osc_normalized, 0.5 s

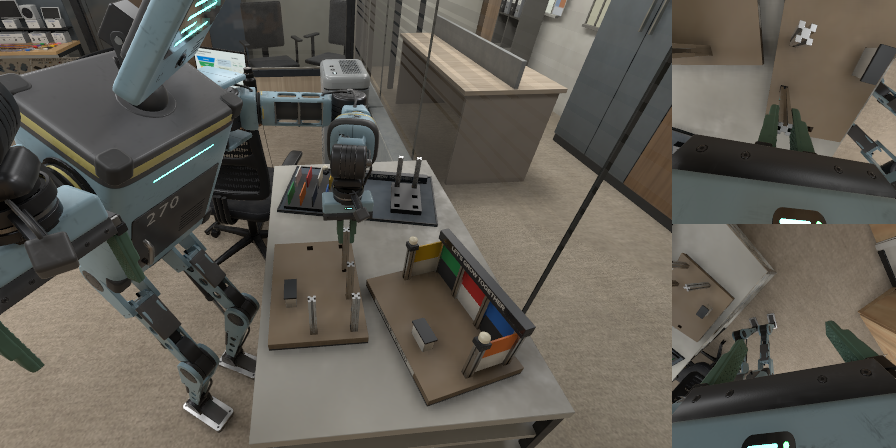R 378 -353 394, 0 1 -100, 0 -100 -1, 110. L 474 137 138, 0 0 -100, -87 -49 0, 16. Base. Camera 710 -450 699, -32 71 -63, 91 41 1

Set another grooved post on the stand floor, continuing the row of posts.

[0.000, 0.000, 0.000, 0.000, 0.000, 0.000, -1.00, 0.004, 0.003, -0.052, 0.000, 0.000, 0.000, 1.00, 0.000, 0.000, 0.000]
